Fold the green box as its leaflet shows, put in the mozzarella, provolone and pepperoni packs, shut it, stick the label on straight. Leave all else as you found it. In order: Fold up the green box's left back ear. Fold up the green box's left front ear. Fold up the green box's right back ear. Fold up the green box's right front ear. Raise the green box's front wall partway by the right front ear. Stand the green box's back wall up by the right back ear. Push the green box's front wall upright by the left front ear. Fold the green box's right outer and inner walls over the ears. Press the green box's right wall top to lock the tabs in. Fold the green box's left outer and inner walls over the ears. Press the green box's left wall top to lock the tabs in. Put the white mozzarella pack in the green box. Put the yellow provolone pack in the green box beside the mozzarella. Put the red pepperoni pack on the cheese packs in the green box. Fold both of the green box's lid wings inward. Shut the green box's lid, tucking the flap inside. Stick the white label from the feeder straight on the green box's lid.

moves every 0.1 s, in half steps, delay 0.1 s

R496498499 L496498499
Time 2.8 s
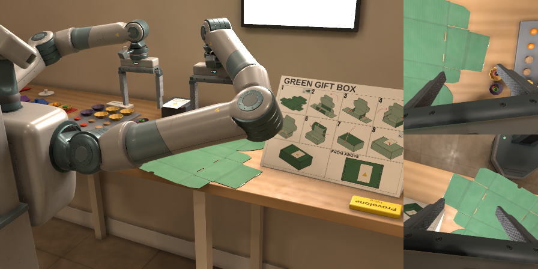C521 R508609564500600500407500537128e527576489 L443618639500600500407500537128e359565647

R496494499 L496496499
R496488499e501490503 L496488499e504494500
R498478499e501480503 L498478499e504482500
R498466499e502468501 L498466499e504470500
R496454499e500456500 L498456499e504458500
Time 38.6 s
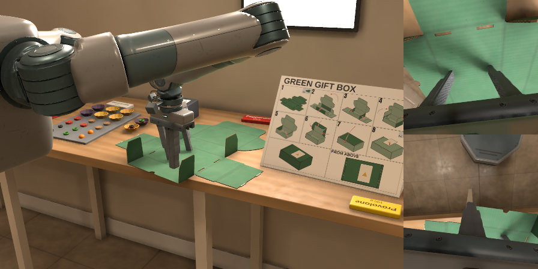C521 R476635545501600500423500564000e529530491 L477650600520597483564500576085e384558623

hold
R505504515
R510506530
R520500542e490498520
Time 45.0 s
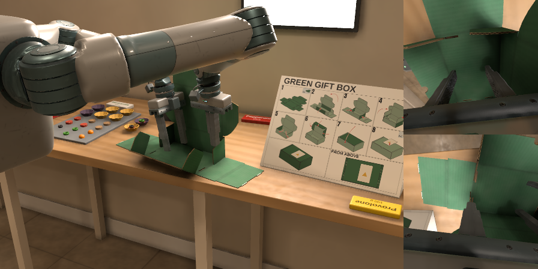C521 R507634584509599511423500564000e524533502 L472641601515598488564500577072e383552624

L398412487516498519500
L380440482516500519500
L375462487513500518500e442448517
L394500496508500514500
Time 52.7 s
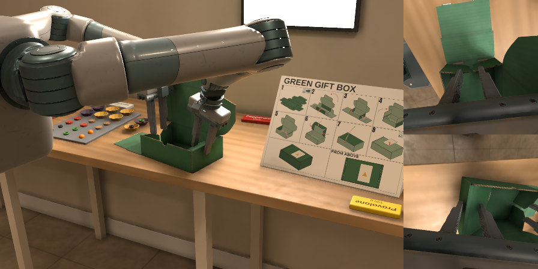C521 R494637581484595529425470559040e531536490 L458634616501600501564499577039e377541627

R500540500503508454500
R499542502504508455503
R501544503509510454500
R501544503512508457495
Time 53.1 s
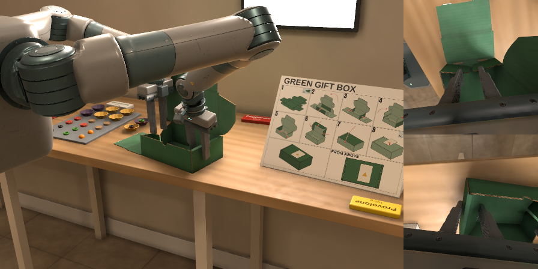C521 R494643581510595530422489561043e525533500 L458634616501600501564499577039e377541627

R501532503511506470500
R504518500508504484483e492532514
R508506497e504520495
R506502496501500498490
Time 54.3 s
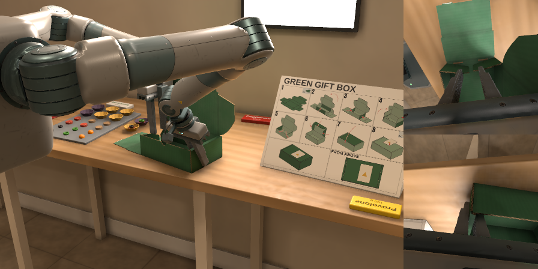C521 R497648579530589535424500565009e523539504 L458634617501600501564499577040e377541627

L526448461489454496500e510478495
R497498497500498500500 L542438445488432493488e518472492
L549444433483416494500e528480489
L557454430483410494495e528486487
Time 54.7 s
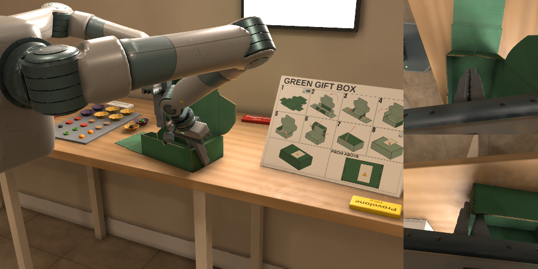C521 R497648579530589534424500565009e523539504 L462628611503600495542503591003e378538626

L572466433483418494500
L587480435485428494500
L603494438487440495500
L613502438489448496500e595518453
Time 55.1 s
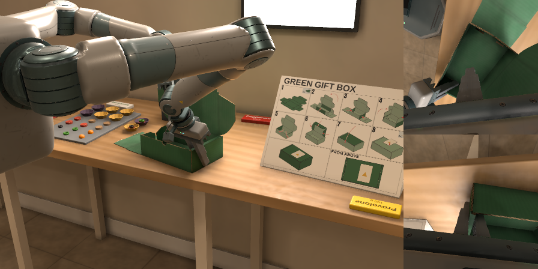C521 R497648579530589534423500564009e523539504 L474622601510599489499511599000e384536624

L617508440491454496500e598518445
L616510442491458496500
L603522447493468495500
L585530455497480497500
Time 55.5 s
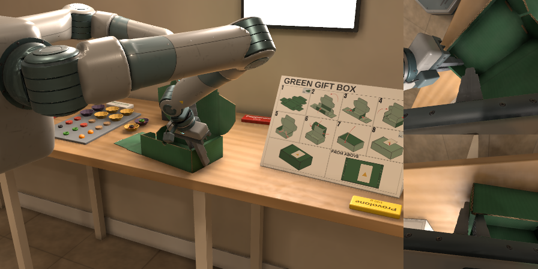C521 R497648579529589535423500564009e523539504 L493624591514598486473517595000e399539616

L556536470499490497500
L528538483
L508540495
L501542498
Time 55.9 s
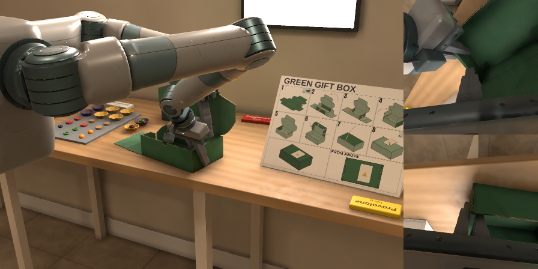C521 R497648579529589535423500564009e523539504 L502630587515598486467518593000e409544609

L496546499
L496548499e510530491
L498550499
hold
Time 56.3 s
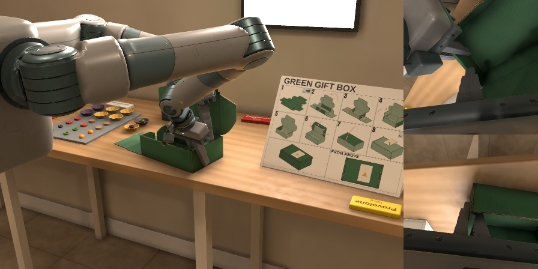C521 R497648579530589535424500564009e523539504 L502632587517597486467519593000e409547609

L496550500
hold
hold
hold
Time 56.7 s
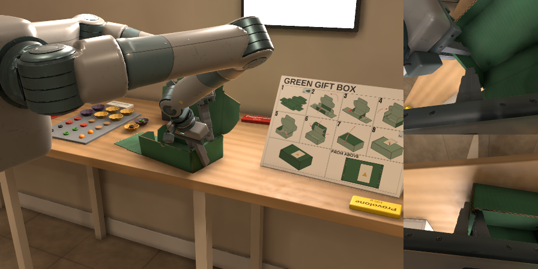C521 R497648579530589535423500564009e523539504 L502632587518597485468520593000e409547609

hold
hold
hold
hold
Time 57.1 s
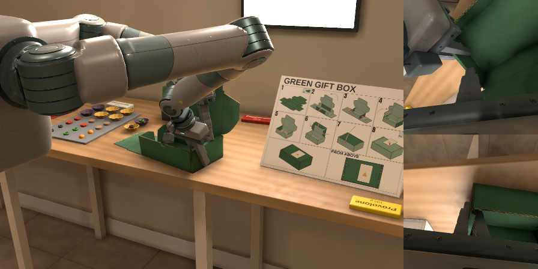C521 R497648579530589535423500564009e523539504 L502632587518597485468520593000e409547609

hold
hold
hold
hold
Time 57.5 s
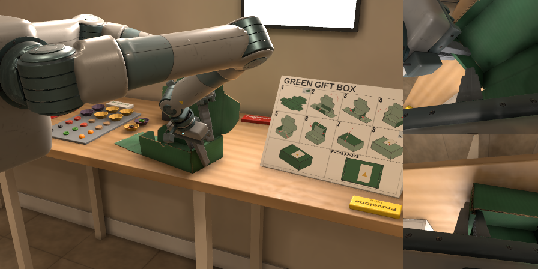C521 R497648579530589535423500564009e523539504 L502632587518597485468520593000e409547609

hold
hold
hold
L498548499
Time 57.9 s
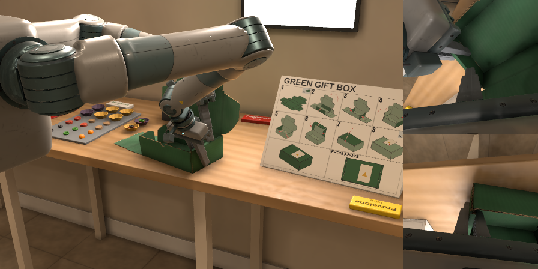C521 R497648579530589535424500564009e523539504 L502632587518597485468520593000e409547609

hold
L498554499
L498558499
L498560499
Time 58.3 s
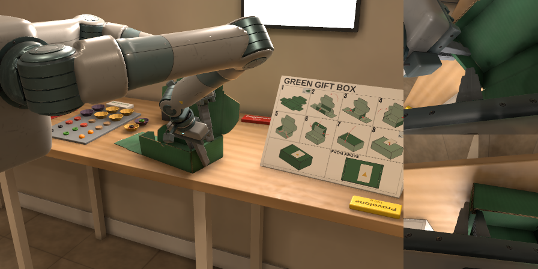C521 R497648579530589535424500564009e523539504 L502632587518597485468520593000e409547609

hold
hold
hold
R498498499500500500506
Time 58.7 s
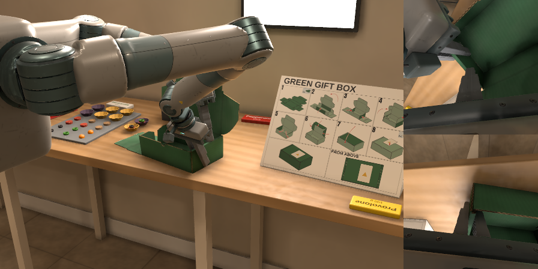C521 R497648579530589535424500564009e523540504 L502633587518597485468520593000e409547609

L498554499
L495534502
L494508504
L493480508
L487456512503498503500
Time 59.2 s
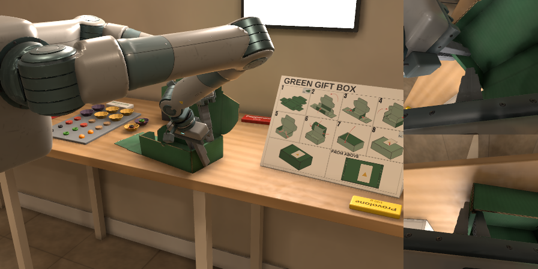C521 R497648579529589535424500565009e523539504 L502633587517597485468520593000e409547609

Re500502500 L456448530497480501500e455462534
L418452541489458500500e417464560
R494498498e499502502 L384468557480440501500e378476580
L371480562476434502500e361488580
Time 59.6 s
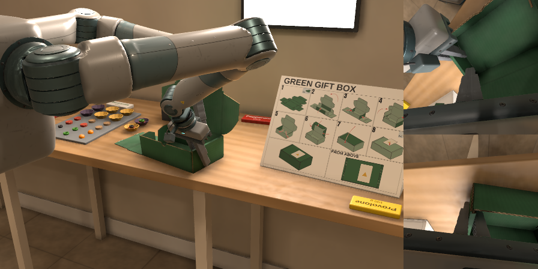C521 R498648579529589535424500564009e524539504 L495626592518597485456521587000e403542613

L369488568480440503500e365490568
L373492569485450505500
L376494573496466509500
L378498578506482513500
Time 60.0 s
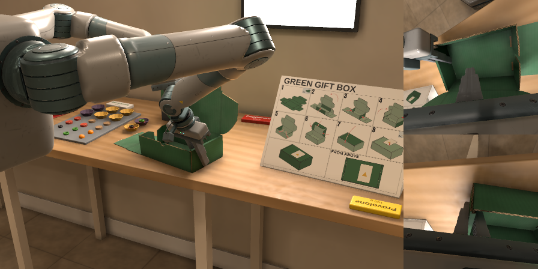C521 R497648579529589535424500564009e523539504 L475624603522596482430529566000e380539625

L380502580511492517500e421482521
L381504583513498518500e430480516
L383508584513500518500e433482513
L384514584514500518500
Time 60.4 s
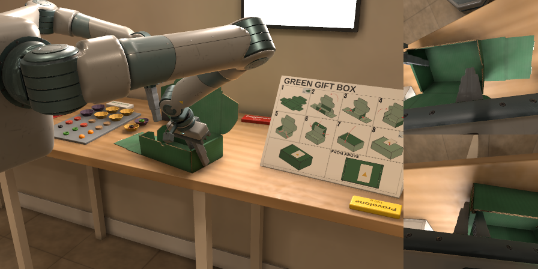C521 R497648579529589535424500564009e524539504 L456624616515598488425519563000e365536630

R499498497 L387530583513500516500
L390546580511500515500
L395560578508500512500e443528508
L399568575508500512500e448530506
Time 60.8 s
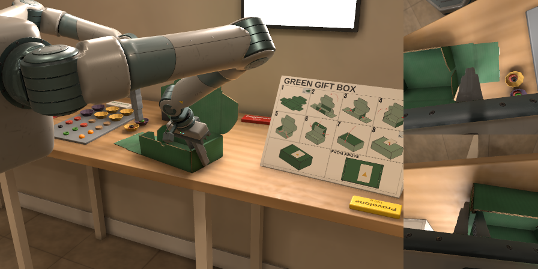C521 R497648579529589535424500564009e524539504 L438630630507600494424509564000e353535632

L401572574509500510500e456528504
L405572571509500510500
L429554552
hold
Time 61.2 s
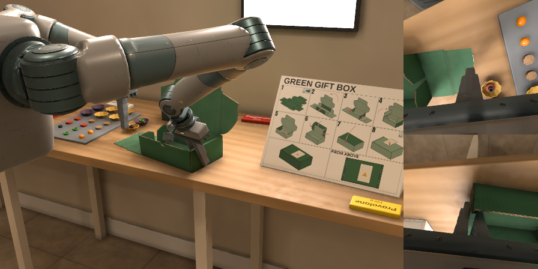C521 R497648579529589535424500565009e524539504 L422641642502600499423502564000e344540633

hold
hold
hold
hold
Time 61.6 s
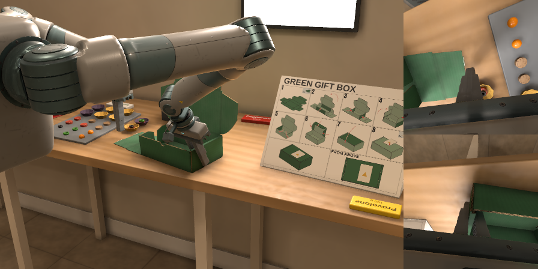C521 R497648579529589535424500564009e523539504 L419644644501600500423501564000e341541633

hold
hold
L501496496
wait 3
L501518498502500501500
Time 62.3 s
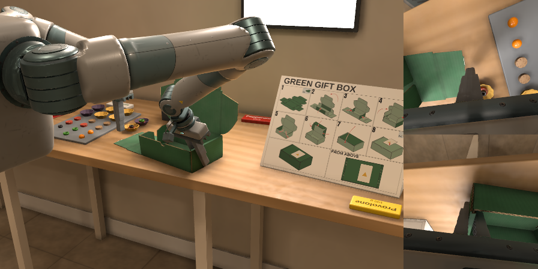C521 R497648579529589535424500564009e523539504 L419644644501600500423501564000e342541633

L500536500
L503548499
L505542498
L510530491
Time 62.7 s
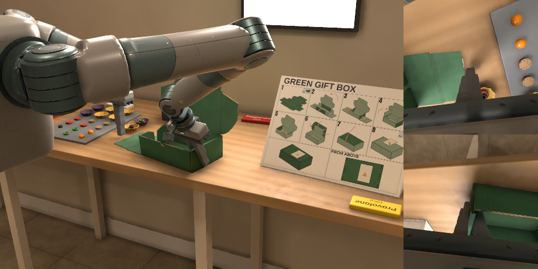C521 R497648579529589535424500564009e523539504 L419649645500600500423500564000e343544633

L511512487
L511496487
L508484490
L507470492496500494500
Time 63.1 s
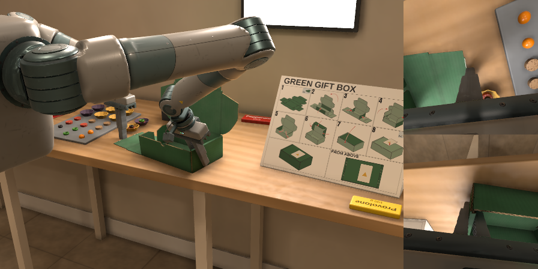C521 R497648579530589535423500564009e524539504 L421651643500600501423500564000e345546633

L508460490488500487500
L512452485481500478500e457494501
L519450479473500469500e447500499
L524452475467500462500e439514498
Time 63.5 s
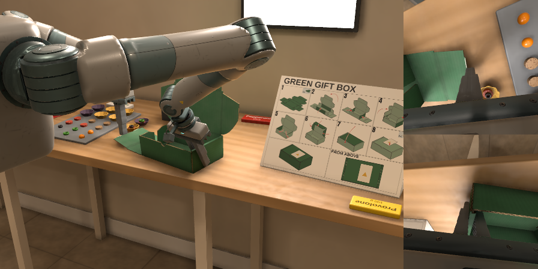C521 R498648579530589534424501564009e524539504 L422646642507600494424509564000e341545633

L533458470465500457500
L548480458463500456500
L560500448465500457500
L560532448473500469500
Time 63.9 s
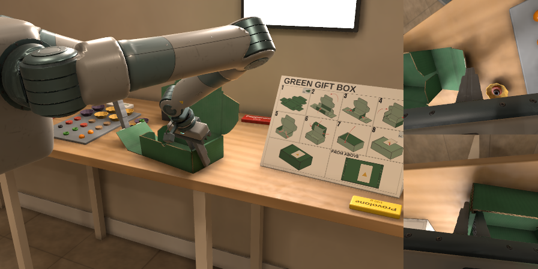C521 R498648578530589534424501565009e524539503 L426640639528593477428536560000e331547632

L551552457484500481500
L536526469
L524480475498500495521e513494501
L527452469499500497500
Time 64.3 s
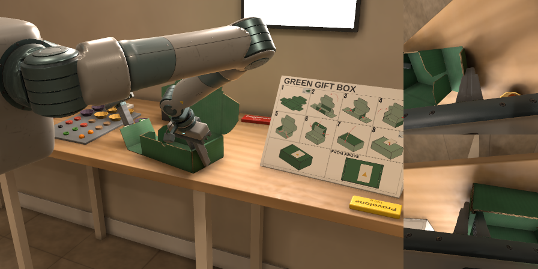C521 R498648579530589534424501565009e524539503 L433645633537587469433549556000e331556632

L534440466499500497540
L541448460499500497540
L549458455501500498540
L552470453504500501540
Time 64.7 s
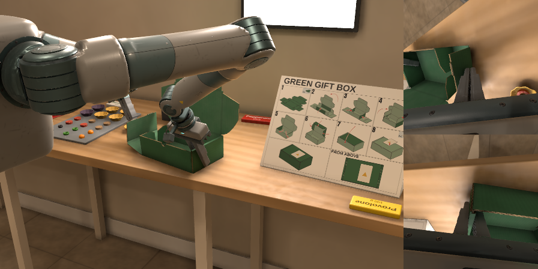C521 R497648579530589534424501565009e524539503 L438637629537588469432548556018e333551632

L553474452507500505527
L555480450508500507500e566476501
L555486450507500509495e573472500
L555494450
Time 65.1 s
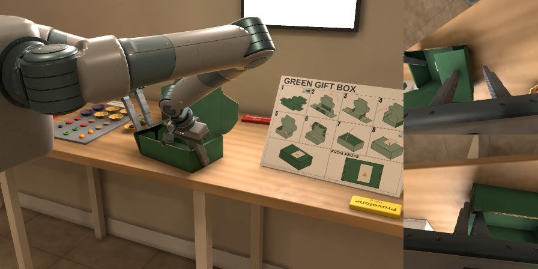C521 R497648579530589534424501565009e523539504 L446633622535589472431545557059e341548633

L552502453
L536504467
L520504480
hold
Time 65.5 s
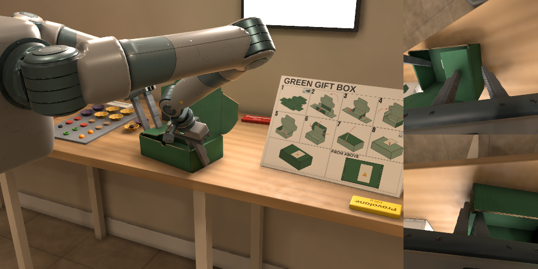C521 R497648579530589535424500565009e523539504 L454633616533591473430542558055e350546633

hold
L499500497
hold
L501506496508502501487
L508518495523502502500
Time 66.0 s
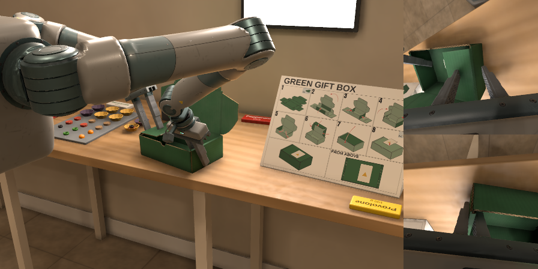C521 R497648579530589535424500565009e523539504 L455633615533591473430542558055e352546632

L509528493536502505492
L507532494543500506500
L504530495545498506500
L501530498545494506500
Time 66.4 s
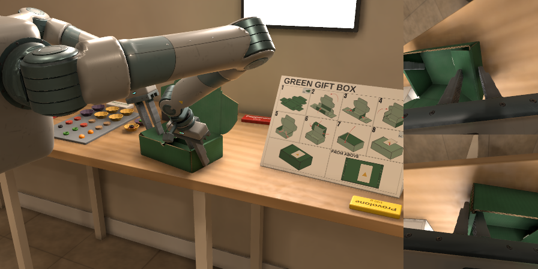C521 R497648579530589535424500565009e523539504 L456637614530595490430530565040e356542632

L501532498547492505500
L501536498546492503500
L501538498545492500503e566514484
L501542498544492496500
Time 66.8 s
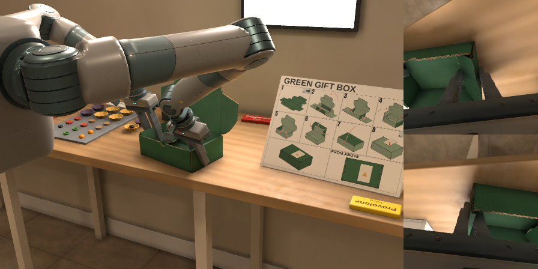C521 R497648579529589535424500565009e523539504 L456643615528595515427511567040e365540630

L501536498539492493495
L498524499
R499498497500500500500 L495508502512498496482
L490500505
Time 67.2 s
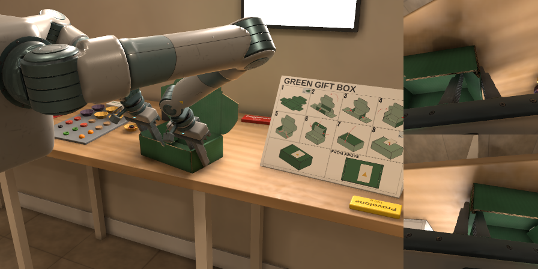C521 R497648579530589534424500565009e524539504 L456648615529589534424500565030e373544628

L490496505500500500490
L488494510500500500490
L488494508500500500490
L491494507500500500490
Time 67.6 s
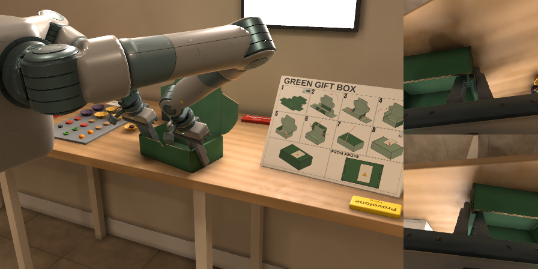C521 R497648579529589534424500564009e524539504 L455648616529589535424500565018e372545629

L495494502500500500492
hold
R501498498 L499496497500500500495
L499498497
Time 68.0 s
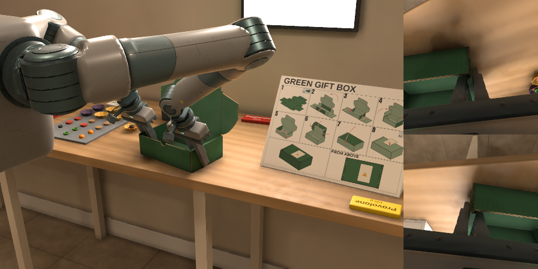C521 R497648579529589535424500564009e524539504 L454648617529589535424500565011e370545629

hold
L499498497
hold
R498498499500500500521
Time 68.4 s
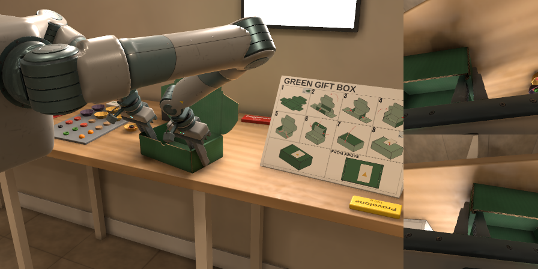C521 R497648579529589534423500564009e524539504 L454648617529589535424500565010e370545629

hold
hold
R499498497
R499492497
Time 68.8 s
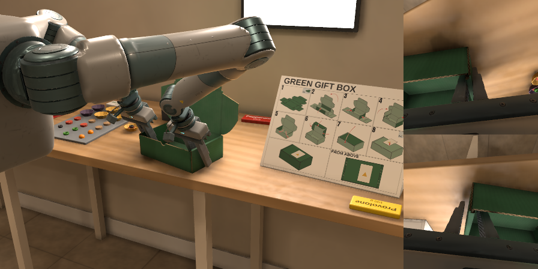C521 R497648579529589534423500564030e524539504 L454648617529589535424500565009e370545629

R493460491495500507500
R487418484492498516500
R480386486490496526500
R476376495490494532494
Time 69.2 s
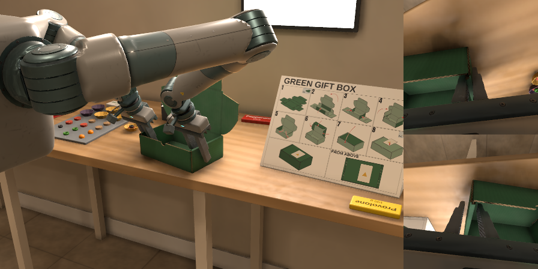C521 R496641578525591532423498564030e524535502 L454648617529589535424500565009e370545629

R468388518490488537500
R458408542489482534484
R446436569489472530500
R436458589489464524487
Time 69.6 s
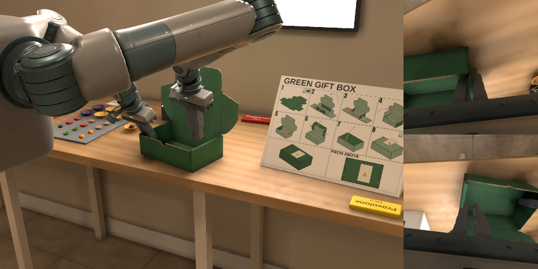C521 R491624581505596527420488559013e526523496 L454648617529589535424499565009e370545629

R429476601488458519500e451528588
R426486605490456515500
R421496607492458510500
R417508605493460506500
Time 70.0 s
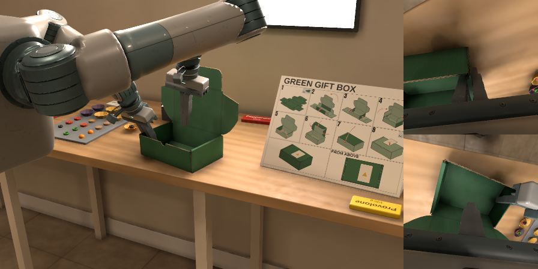C521 R481621597490598520411482541000e519525507 L454648617529589535424499565009e370545629

R415518607497462503500
R415524605498466499500
R423534595500474500500
R433540579501482498500
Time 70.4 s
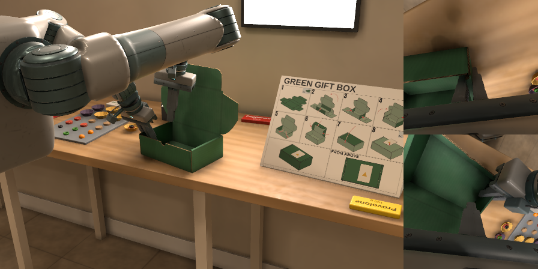C521 R468623615485598514404482523000e506534525 L454648617529589535424499565009e370545629

R455542551
R477540528
R493540508
R500542500e489530506
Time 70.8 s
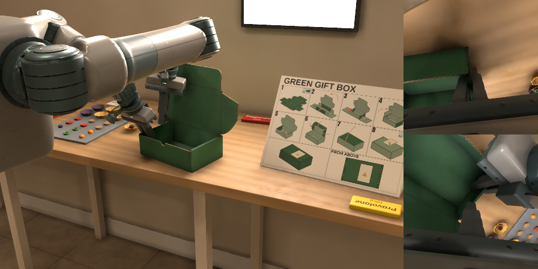C521 R460630624484598513403482517000e494542535 L454648617529589535424500565009e370545629

R501546496e489530506 Le504494501
R501560496
R501560496
R501556498
